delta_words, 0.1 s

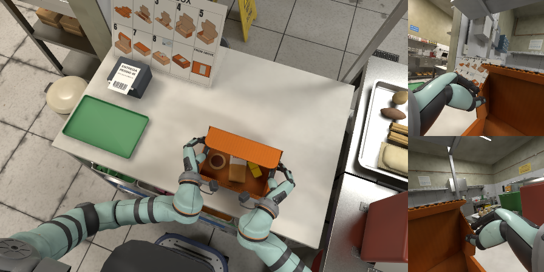R 196 825 237, -1 45 89, 95 -28 15, 0, tips 18 31 104, 22 47 106, 4 39 104. L -7 824 313, 59 45 67, 61 29 -74, 0, tips 18 -36 104, 19 -51 107, 4 -43 105. Base. Camera 978, -2 93 38, 100 2 0

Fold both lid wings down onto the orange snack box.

R left 7 down 25 near 8 tipaway 5 ccw 1 tipright 5t497514495i494483493m500499500 L down 23 near 10 tipaway 7 cw 1t494488495i498518493m501504498 B500500500
